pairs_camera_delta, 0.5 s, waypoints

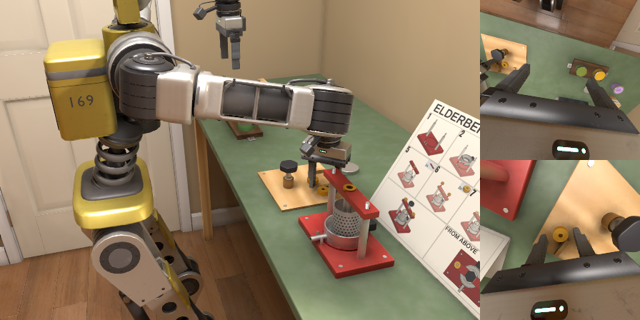R 213 64 1120, 3 89 46, -87 -20 44, 50. L -28 -283 1239, 3 89 46, -28 -44 85, 110. Base. Camera 1417, -3 -89 -46

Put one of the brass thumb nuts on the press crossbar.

R: position x=-1 y=+10 z=+6 rotation rx=+0.5 ry=+0.0 rz=-0.3 | L: position x=+0 y=+0 z=+0 | base forward=+0 left=+0 turn_left=+0.0
